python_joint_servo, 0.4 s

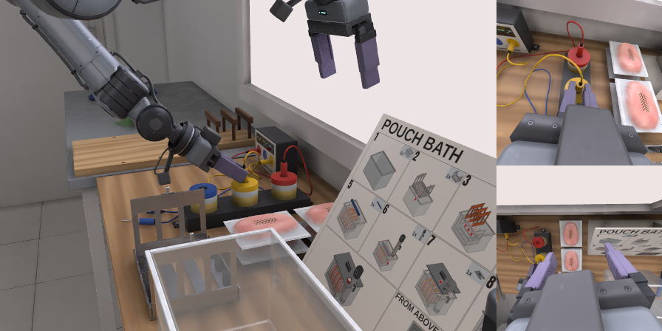R joints -32 4 -4 134 1 -86 4, 305 -235 1128, 28 0 -96, 0 -100 0, 94. L joints -32 -5 -31 71 20 10 -6, 226 0 896, 77 -21 -61, -27 -96 0, 16. Torso joints 747. Base. Camera -232 -859 1274, 46 82 -35, 87 -50 -2
right.servo_j([-0.551, 0.072, -0.069, 2.331, 0.025, -1.497, 0.073])
right.gripper.move(0.094)
left.servo_j([-0.551, -0.080, -0.546, 1.240, 0.342, 0.180, -0.108])
left.gripper.move(0.016)
torso.move(0.747)
base.move(0.000, 0.000, 0.000)

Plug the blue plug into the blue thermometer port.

right.servo_j([-0.552, 0.073, -0.070, 2.331, 0.026, -1.496, 0.074])
left.servo_j([-0.563, -0.074, -0.548, 1.257, 0.343, 0.178, -0.110])
left.gripper.move(0.028)
